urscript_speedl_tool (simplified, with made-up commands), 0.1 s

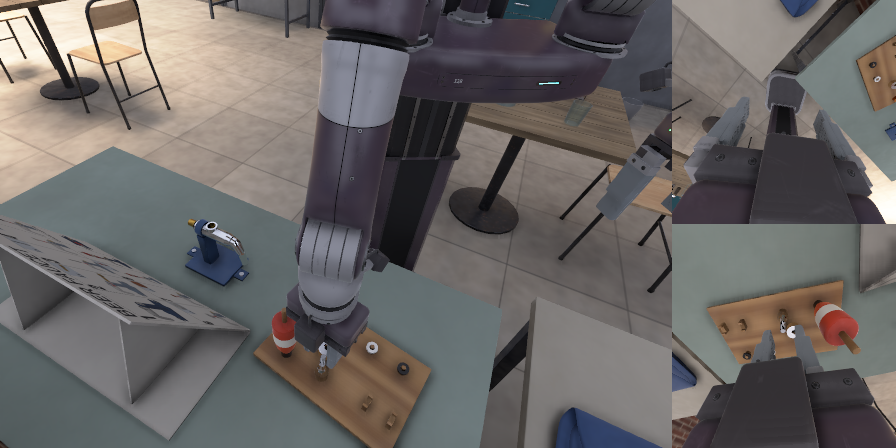R 17 481 233, 0 100 0, -82 0 58, 31. L 433 273 347, 0 100 0, -99 0 -14, 94. Base. Camera 583, 5 70 71, 100 -7 0

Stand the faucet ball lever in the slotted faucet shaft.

right: speedl(in_tool([0.000, 0.000, 0.000, 0.00, 0.00, 0.00]), a=5)
right: rq_move(171)
left: speedl(in_tool([0.000, 0.000, 0.000, 0.00, 0.00, 0.00]), a=5)
left: rq_move(0)
set_base([0.000, 0.000, 0.00])
